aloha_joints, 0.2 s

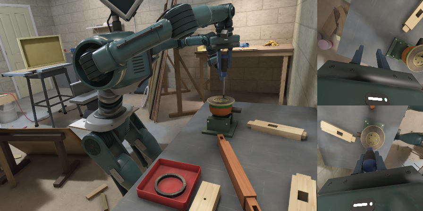R joints 110 -4 -94 66 -69 93 -34, 460 89 1054, 0 1 -100, -97 -23 0, 28. L joints 92 69 -89 119 78 -82 -129, 450 294 955, 31 1 -95, -1 -100 -2, 38. Torso joints 358. Base. Camera 468 -843 1227, -31 89 -34, 95 29 -10
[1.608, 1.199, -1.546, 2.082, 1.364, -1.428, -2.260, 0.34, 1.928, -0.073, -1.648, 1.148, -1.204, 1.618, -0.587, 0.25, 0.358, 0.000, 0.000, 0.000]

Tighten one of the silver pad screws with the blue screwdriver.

[1.608, 1.199, -1.546, 2.083, 1.364, -1.428, -2.260, 0.34, 1.896, -0.077, -1.602, 1.138, -1.250, 1.651, -1.086, 0.00, 0.358, 0.000, 0.000, 0.000]
